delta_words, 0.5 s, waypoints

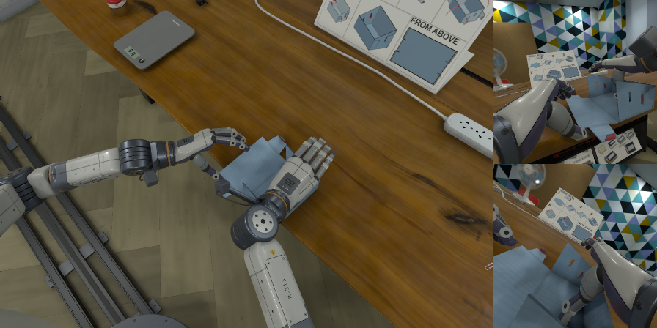R 53 718 370, 23 84 49, 58 -52 62, 96, tips 15 -36 106, 21 129 107, 4 130 108, -13 130 105, -31 125 83. L -98 719 404, 73 66 -15, -62 57 -54, 81, tips 15 2 124, 21 -94 126, 4 -94 125, -12 -95 122, -28 -96 107. Camera 758, -8 87 48, 100 9 0

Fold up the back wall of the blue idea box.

R right 1 down 12 tipaway 1 tipright 1t498498500m500500500r500500500l500500501 L right 14 up 29 near 7 tipnear 17 ccw 10 tipleft 2 close 2t501498500i500500500m500500500r500500500l500499500
